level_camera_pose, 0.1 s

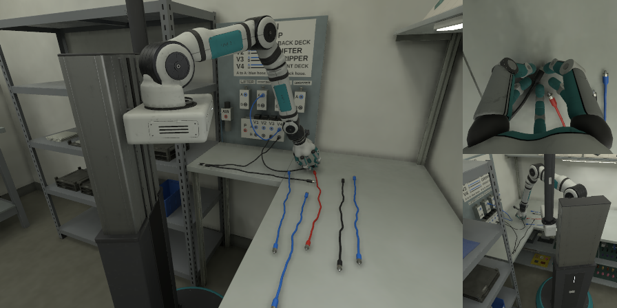R 374 506 1115, 49 85 20, 12 16 -98, 33, tips 0 -25 146, 23 -8 146, 15 20 146, -14 19 147, -23 -8 147. Base. Camera 530, -1 37 93, 100 2 0
R594627529549585520512516402033t500500500i500500500m500500500r500500500l500500500 B500500500

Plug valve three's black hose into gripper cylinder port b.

R593627529549585520512516402025t500504498i494502497m496495497r504495497l507502497
